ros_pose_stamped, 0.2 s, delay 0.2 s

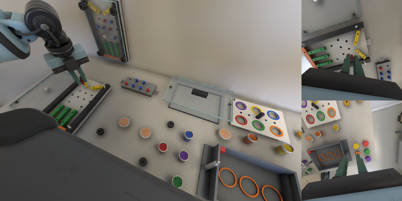R 372 -366 182, 0 0 -100, 0 -100 0, 26. L 421 418 92, 1 1 -100, 88 -48 0, 11. Base. Camera 209 30 429, 55 24 -80, 40 -91 0
right_pose: {position: {x: 0.3722, y: -0.3663, z: 0.1824}, orientation: {x: -1.000, y: 0.000, z: -0.002, w: 0.000}}
right_gripper: {position: 0.0259}
left_pose: {position: {x: 0.4209, y: 0.4183, z: 0.0920}, orientation: {x: -0.861, y: -0.509, z: -0.005, w: 0.001}}
left_gripper: {position: 0.0109}
base: {forward: 0.0000, left: 0.0000, turn_left: 0.000}

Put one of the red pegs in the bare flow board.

right_pose: {position: {x: 0.3727, y: -0.3666, z: 0.1821}, orientation: {x: -1.000, y: 0.000, z: -0.002, w: 0.000}}
left_pose: {position: {x: 0.4113, y: 0.4271, z: 0.0521}, orientation: {x: -0.862, y: -0.507, z: -0.003, w: 0.001}}
left_gripper: {position: 0.0074}
base: {forward: -0.0001, left: -0.0002, turn_left: 0.000}
